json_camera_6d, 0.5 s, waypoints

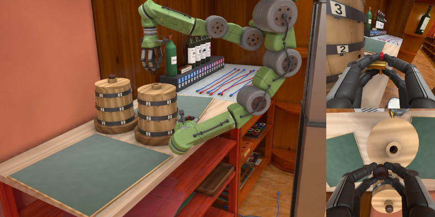R -49 -193 1485, 5 94 34, -53 31 -79, 13, tips 18 -14 146, 18 15 146, -18 16 146, -18 -15 146. L 114 61 1406, 19 -25 95, 96 -14 -23, 2, tips 18 11 146, 18 -8 147, -18 -9 146, -18 10 146. Base. Camera 643, -5 -94 -34
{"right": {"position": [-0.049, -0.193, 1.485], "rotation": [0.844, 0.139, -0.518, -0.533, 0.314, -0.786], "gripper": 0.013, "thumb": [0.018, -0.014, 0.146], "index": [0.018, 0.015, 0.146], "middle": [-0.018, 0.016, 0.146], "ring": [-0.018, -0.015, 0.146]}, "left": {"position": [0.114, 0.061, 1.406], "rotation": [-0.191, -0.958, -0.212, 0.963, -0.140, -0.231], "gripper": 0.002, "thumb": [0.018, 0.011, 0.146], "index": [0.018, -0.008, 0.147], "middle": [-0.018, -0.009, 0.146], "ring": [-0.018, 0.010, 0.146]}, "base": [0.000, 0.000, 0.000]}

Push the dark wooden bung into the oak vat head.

{"right": {"position": [-0.048, -0.193, 1.484], "rotation": [0.850, 0.140, -0.508, -0.525, 0.320, -0.789], "gripper": 0.000, "thumb": [0.018, -0.010, 0.144], "index": [0.019, 0.008, 0.144], "middle": [-0.017, 0.009, 0.144], "ring": [-0.017, -0.009, 0.144]}, "left": {"position": [0.115, 0.060, 1.405], "rotation": [-0.200, -0.958, -0.207, 0.963, -0.153, -0.222], "gripper": 0.000, "thumb": [0.018, -0.004, 0.139], "index": [0.018, 0.014, 0.135], "middle": [-0.018, 0.012, 0.136], "ring": [-0.018, -0.010, 0.137]}, "base": [0.000, 0.000, 0.000]}
